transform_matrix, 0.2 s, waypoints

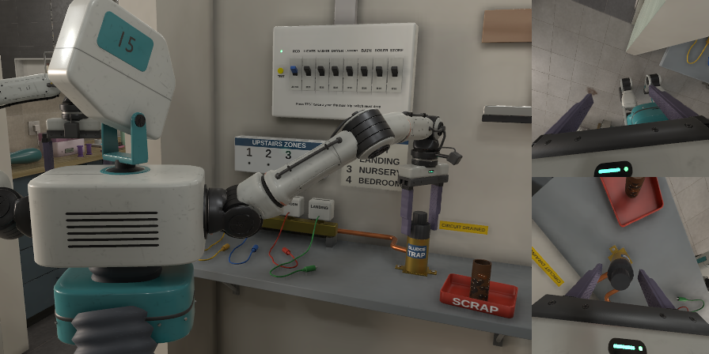R 220 -709 120, 0 0 -100, -39 92 0, 82. L 300 165 225, 0 0 -100, 0 -100 0, 128. Base. Camera -955 -215 501, 98 -8 -20, -8 -100 1
right matrix: -0.921 -0.390 -0.002 0.220 -0.390 0.921 -0.001 -0.709 0.002 0.000 -1.000 0.120; gripper: 0.082
left matrix: 1.000 0.000 0.000 0.300 0.000 -1.000 0.000 0.165 0.000 0.000 -1.000 0.225; gripper: 0.128
base: 0.000 0.000 0.000

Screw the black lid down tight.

right matrix: -0.924 -0.384 -0.002 0.220 -0.384 0.924 -0.001 -0.709 0.002 0.000 -1.000 0.120
